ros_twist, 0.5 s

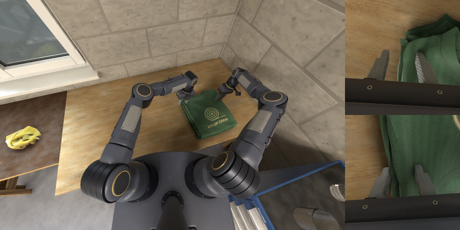R 582 -370 819, -10 30 -95, -32 89 31, 40. L 556 -100 826, -5 13 -99, 33 -93 -14, 44. Base. Head -2 61. Camera 40 -5 1577, 48 -2 -88, -4 -100 0

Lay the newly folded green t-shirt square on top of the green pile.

right_twist: {linear: {x: -0.002, y: 0.007, z: 0.000}, angular: {x: -0.01, y: 0.00, z: 0.00}}
right_gripper: {position: 0.031}
left_twist: {linear: {x: 0.000, y: 0.000, z: 0.000}, angular: {x: 0.00, y: 0.00, z: 0.00}}
left_gripper: {position: 0.044}
cmd_vel: {linear: {x: 0.000, y: 0.000}, angular: {z: 0.000}}
head: {pan: 0.00, tilt: 0.00}
